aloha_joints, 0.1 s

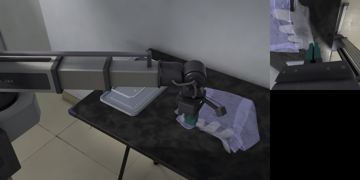R joints 58 131 125 0 -90 26, 398 -556 141, 1 0 -100, -99 -11 -1, 2. Torso joints 640. Camera -304 -924 889, 60 51 -62, 61 -79 -6
[1.013, 0.131, 0.125, 0.007, -1.571, 0.449, 0.02, 0.640]

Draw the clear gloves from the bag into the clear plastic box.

[1.014, 0.131, 0.125, 0.007, -1.571, 0.449, 0.00, 0.668]
